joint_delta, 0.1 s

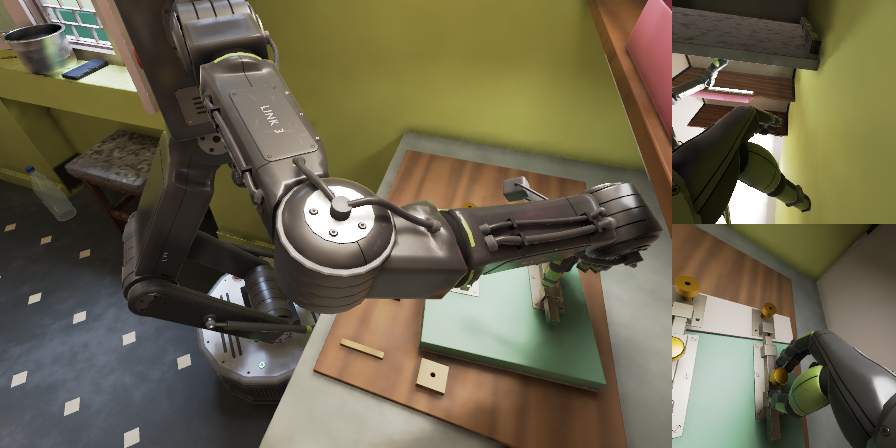R joints 0 79 -7 82 101 -51 -37, 434 -528 883, -2 0 -100, 93 37 -1, 34, tips 15 22 124, 24 71 125, 6 71 125, -10 40 65, -22 39 59. L joints -5 34 -80 71 -133 -101 25, 227 188 798, 62 28 73, -45 89 3, 96, tips 15 12 123, 21 -106 124, 4 -106 125, -13 -107 122, -28 -104 102. Torso joints 432. Base. Camera -2 -711 1344, 24 65 -72, 92 -38 -3

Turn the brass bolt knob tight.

R673415449380512298234501t500500500i500500500m500500500r500500500l500500500 L500500500500500500500500 B500500500
